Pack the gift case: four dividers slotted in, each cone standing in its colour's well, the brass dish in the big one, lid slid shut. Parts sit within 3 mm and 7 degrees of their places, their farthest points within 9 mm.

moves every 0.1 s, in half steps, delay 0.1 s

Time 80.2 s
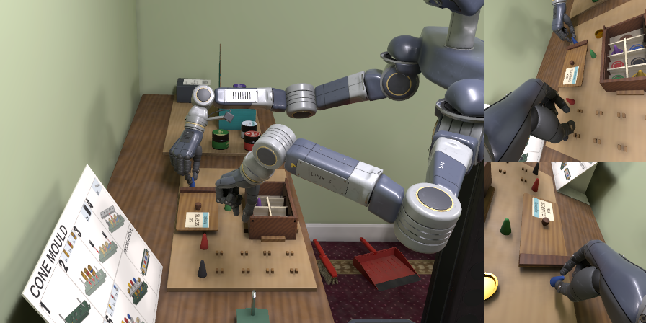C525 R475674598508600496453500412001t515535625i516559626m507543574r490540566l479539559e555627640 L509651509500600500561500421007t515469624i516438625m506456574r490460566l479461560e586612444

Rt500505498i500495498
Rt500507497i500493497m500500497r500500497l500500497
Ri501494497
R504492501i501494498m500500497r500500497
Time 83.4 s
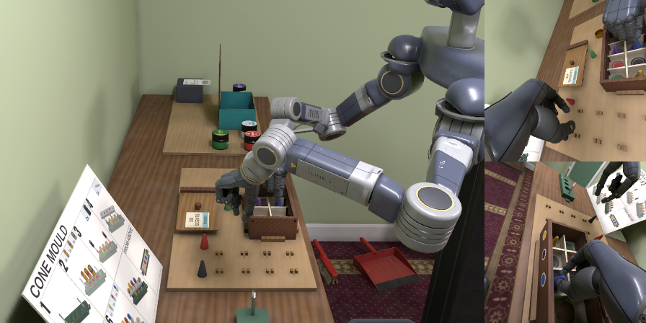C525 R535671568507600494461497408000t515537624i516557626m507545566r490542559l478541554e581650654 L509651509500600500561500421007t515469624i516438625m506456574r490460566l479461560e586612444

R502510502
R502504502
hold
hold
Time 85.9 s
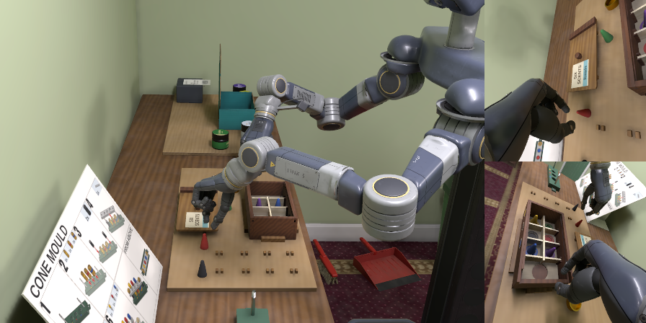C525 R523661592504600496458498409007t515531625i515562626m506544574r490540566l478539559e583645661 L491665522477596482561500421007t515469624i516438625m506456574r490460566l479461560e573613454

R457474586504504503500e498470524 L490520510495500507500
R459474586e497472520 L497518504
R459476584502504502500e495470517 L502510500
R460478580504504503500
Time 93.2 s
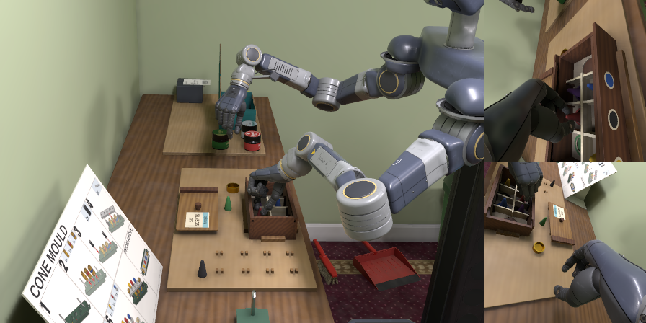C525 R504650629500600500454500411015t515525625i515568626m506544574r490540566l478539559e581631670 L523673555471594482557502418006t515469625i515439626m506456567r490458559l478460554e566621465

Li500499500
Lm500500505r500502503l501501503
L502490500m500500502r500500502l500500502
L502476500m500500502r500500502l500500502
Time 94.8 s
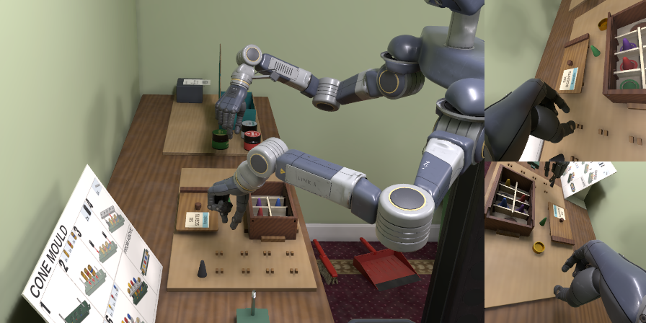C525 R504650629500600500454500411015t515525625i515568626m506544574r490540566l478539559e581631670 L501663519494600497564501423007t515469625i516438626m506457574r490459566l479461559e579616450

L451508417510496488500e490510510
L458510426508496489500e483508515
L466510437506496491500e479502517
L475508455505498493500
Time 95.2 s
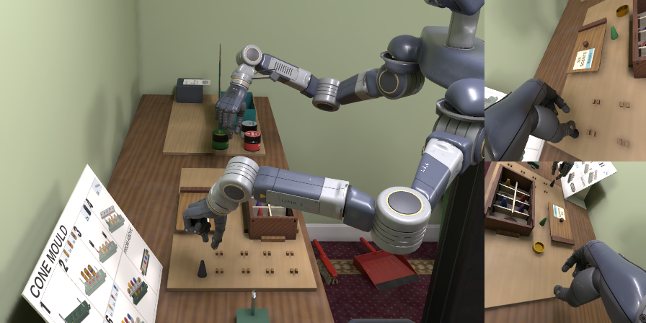C525 R504650629500600500454500411015t515525625i515568626m506544574r490540566l478539559e581631670 L491666501503600504567501425007t515469625i516438626m506457574r490459566l479461559e578618452

L485508471503498496500
L492514487
L499514496500500500500
L502506498
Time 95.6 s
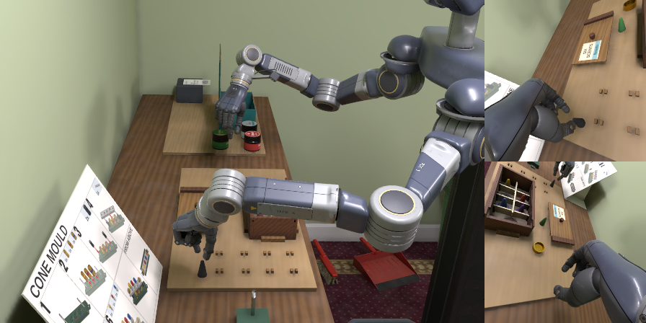C525 R504650629500600500454500411015t515525625i515568626m506544574r490540566l478539559e581631670 L488668496506600506567500426007t515469625i516438626m506457574r490459566l479461559e575619454

hold
hold
L502510500
L502520500500498500500
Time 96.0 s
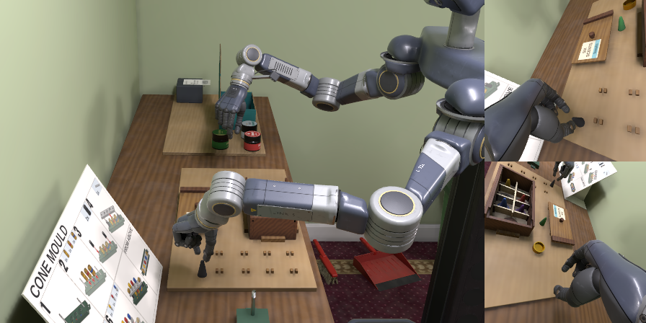C525 R504650629500600500454500411015t515525625i515568626m506544574r490540566l478539559e581631670 L488669496506600506567500426007t515469625i516438626m506457574r490459566l479461559e575619454

L504522501
L502516500
L502512500
L502508500
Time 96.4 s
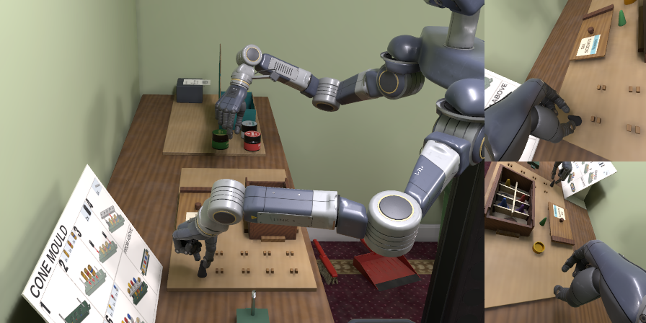C525 R504650629500600500454500411015t515525625i515568626m506544574r490540566l478539559e581631670 L488674496506600506568500426007t515469625i516438626m506457574r490459566l479461559e576622455

hold
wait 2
Lt500494500i500506500
hold
Li501507500
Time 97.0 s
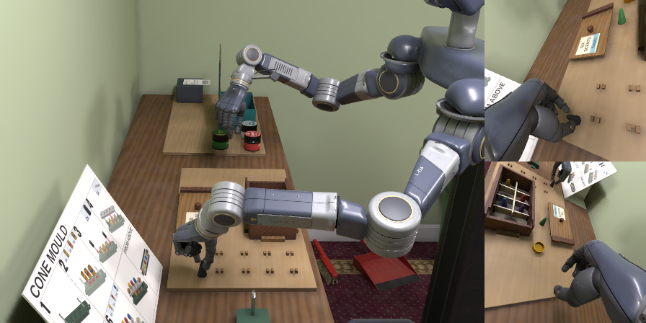C525 R504650629500600500454500411015t515525625i515568626m506544574r490540566l478539559e581631670 L488674496506600506568500426005t515468625i515439626m506457574r490459566l479461559e576622455

Lt500495500i501507500
Lt501496498i501505498
Lt501493497i501506497m500500497r500500497l500500498
L502496500l501500497
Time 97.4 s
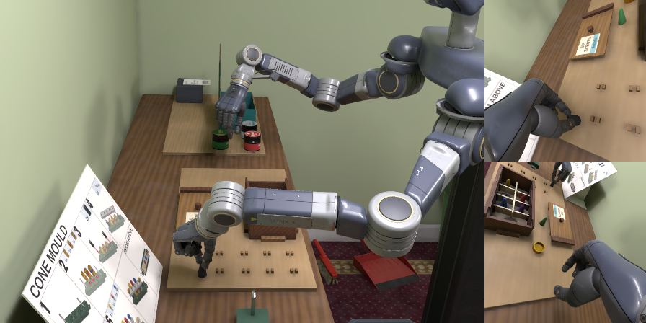C525 R504650629500600500454500411015t515525625i515568626m506544574r490540566l478539559e581631670 L488674496506600506568500426000t515465625i516444627m506457574r490459566l479461559e576622455

L502490500t500491498i501508498m500500497r500500497
L504478501m500500497r500500497l501499498
L504470499t501492499i501509498m500500497l500500498
L502474498e494480497
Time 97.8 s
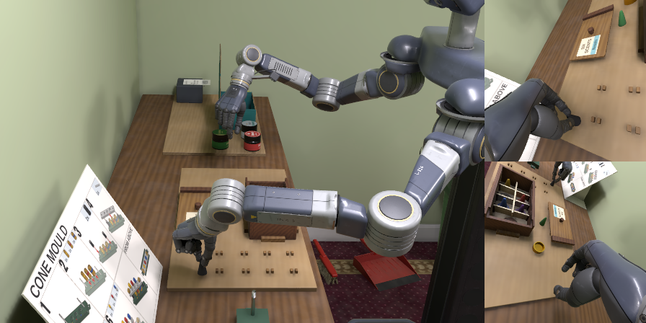C525 R504650629500600500454500411015t515525625i515568626m506544574r490540566l478539559e581631670 L488672496506600506568500427000t514463624i516444626m507457570r490459562l479461556e576621455

L502486500t502492498m500499498r500499498l500499498e492488501
hold
hold
hold
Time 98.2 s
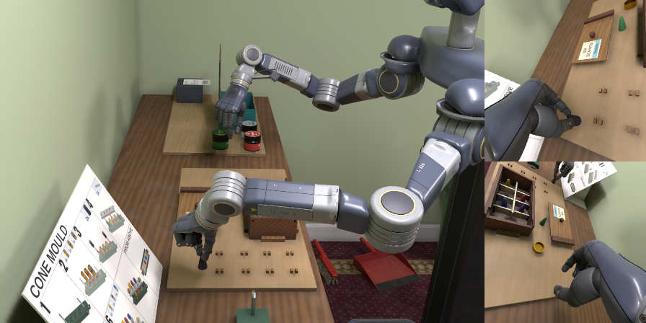C525 R504650629500600500454500411015t515525625i515568626m506544574r490540566l478539559e581631670 L488669496506600506568500426000t514464625i516444626m507456567r490459560l478460554e576619454

L510490510500502500500
L519480521
L527476531500504500500
L534478540500506500500
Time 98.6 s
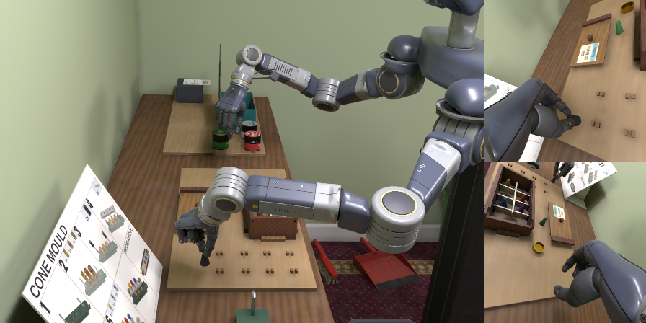C525 R504650629500600500454500411015t515525625i515568626m506544574r490540566l478539559e581631670 L490667498506600506567500426000t514464625i516444626m507456567r490459559l478459554e576618453

L544476554500506500500e510490490
L554474566500508500500e510490490
L561472573500508500500e508490491
L564474578500508500500e503488494
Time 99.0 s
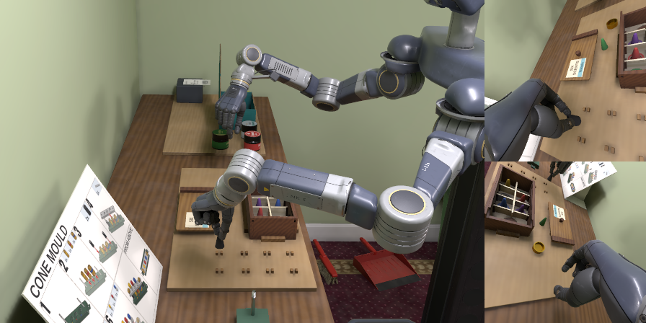C525 R504650629500600500454500411015t515525625i515568626m506544574r490540566l478539559e581631670 L499662510506600505563500423000t514464625i516444626m507456567r490459559l478459554e579617451

L566474580502510500500e498488498
L564474580502510500500e491486503
L564476578502510498500
L566480580500508498500
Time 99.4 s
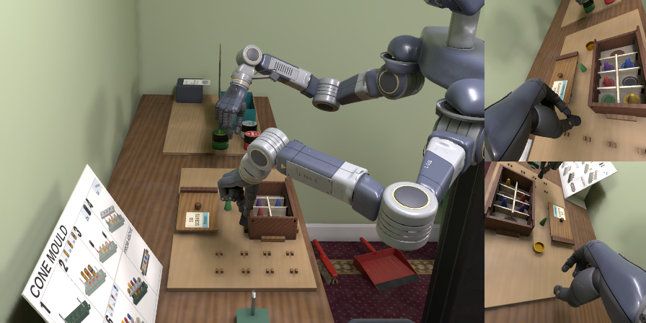C525 R504650629500600500454500411015t515525625i515568626m506544574r490540566l478539559e581631670 L513656527506600505558501419000t514464625i516444626m507456567r490459559l478459554e579614449

L566488580500508500500
L564498580502510500500e474490520
L560520575502510500500t503492498m500500499e476502520
L556542566500508500500
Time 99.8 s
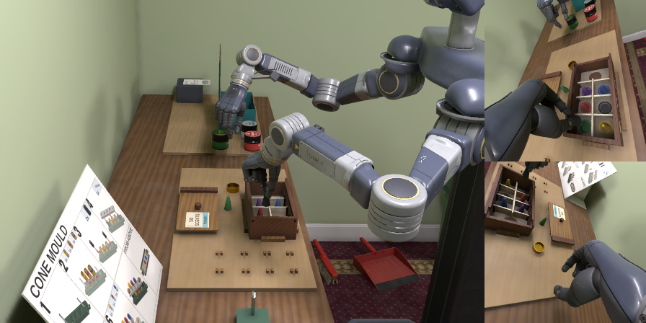C525 R504650629500600500454500411015t515525625i515568626m506544574r490540566l478539559e581631670 L527654545507600505552501415000t514464625i516444626m507456567r490459559l478459554e575611453

L539560545500508500500
L522566524502508500500
L510554510
L504538503e501514504
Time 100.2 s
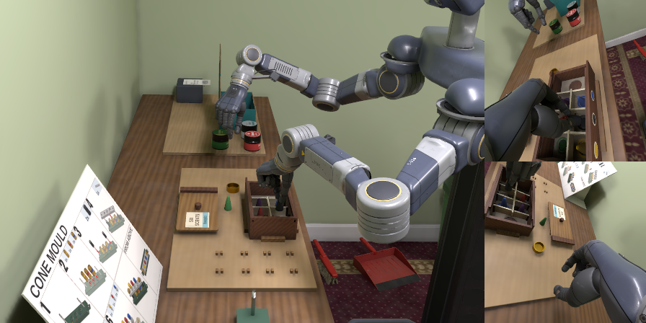C525 R504650629500600500454500411015t515525625i515568626m506544574r490540566l478539559e581631670 L535666555507600505547501412000t516464625i516444626m507456566r490459559l478459554e572617457

L502526498e502508502
L502516498
L500510498
L500506498
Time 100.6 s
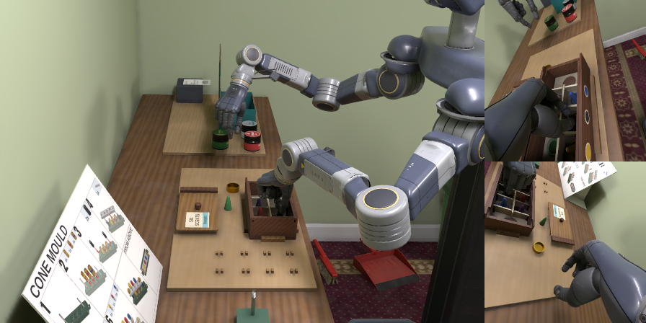C525 R504650629500600500454500411015t515525625i515568626m506544574r490540566l478539559e581631670 L536672556507600505546501411000t516464625i516444626m507456566r490459559l478459554e573620457

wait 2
Lt501496499i501504499
Lt500501500i500501500
Lt500502500i500499500
Lt500503500i499497500
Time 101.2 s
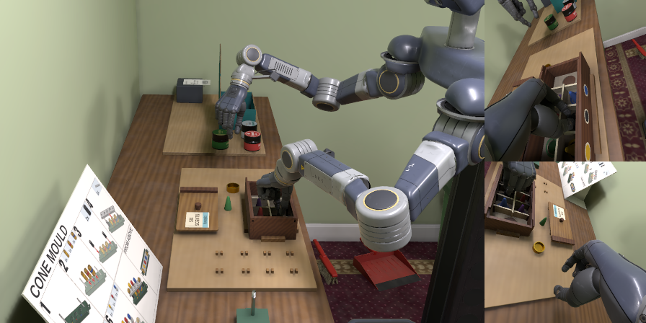C525 R504650629500600500454500411015t515525625i515568626m506544574r490540566l478539559e581631670 L535673556507600506546502411001t516465625i516443627m507456566r490459559l478459554e573621457

Lt500503500i499496500
Lt500505499i499493499m500500502r500500502l500500501
Lt500503499i500495499m500501505l500500502
Lt500501499i500497499
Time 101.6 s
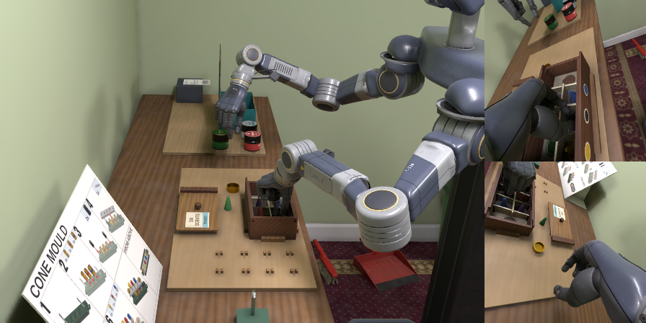C525 R504650629500600500454500411015t515525625i515568626m506544574r490540566l478539559e581631670 L535673556507600505546501411007t515469625i515439626m507456567r490459560l478459554e573621457

Lm500500505r500500502l500500502
Lm500500502r500500502
L502490500500500502500i500501500m500500502r500500502l500500502
L502474500i500501500m500500502r500500502
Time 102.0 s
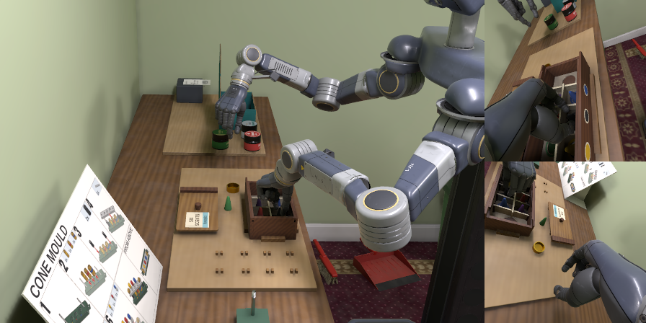C525 R504650629500600500454500411015t515525625i515568626m506544574r490540566l478539559e581631670 L535673556507600505547501411008t515469624i516437625m507456572r490459563l478459557e573621457

L493462503495498505500r500500502
L480456511490494510500
L461460524487490518500r500501501l501501501
L439468534484486524500r500501501e446456554
